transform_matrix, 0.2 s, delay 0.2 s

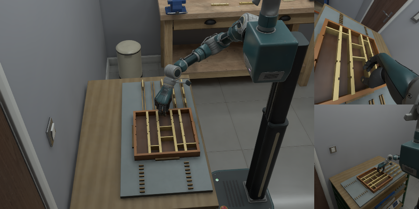R 473 -96 909, 3 5 -100, 54 84 6, 22, tips 15 28 125, 24 65 126, 6 65 125, -10 40 66, -22 39 59. Base. Camera 574 1251 2147, -3 -75 -66, -100 6 -2
matrix: -0.843 0.536 0.033 0.473 0.537 0.842 0.046 -0.096 -0.003 0.057 -0.998 0.909; gripper: 0.022; thumb: 0.015 0.028 0.125; index: 0.024 0.065 0.126; middle: 0.006 0.065 0.125; ring: -0.010 0.040 0.066; little: -0.022 0.039 0.059
base: 0.000 0.000 0.000

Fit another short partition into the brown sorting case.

matrix: -0.508 0.861 0.028 0.470 0.861 0.507 0.024 -0.157 0.006 0.036 -0.999 0.909; index: 0.023 0.065 0.126; little: -0.021 0.039 0.058
